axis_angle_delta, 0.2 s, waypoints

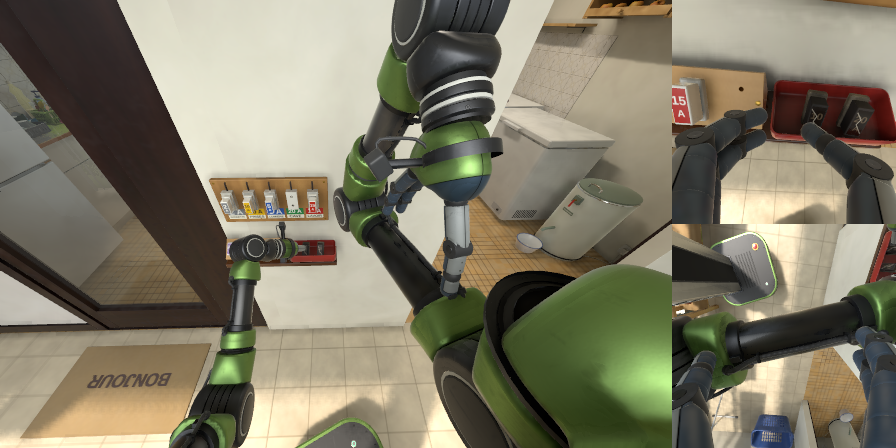R 259 -224 1312, 1 1 -100, 98 -19 1, 126, tips 0 -75 146, 12 74 147, -12 74 147. L 678 -112 917, 62 -27 -73, -40 -92 0, 32, tips 0 25 146, 12 -24 147, -12 -24 147. Base. Camera 111 -35 1530, 68 -31 -67, -41 -91 0

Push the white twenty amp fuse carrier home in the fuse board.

right position: -0.1 0.0 0.0; rotation: -0.65 -0.76 0.02 0.1
left position: 2.8 6.4 0.1; rotation: 0.42 0.91 0.00 1.1; gripper: 3.2; thumb: 0.0 -0.1 0.0; index: 0.0 0.0 0.0; middle: 0.0 0.0 0.0
base: 0.0 0.0 0.0
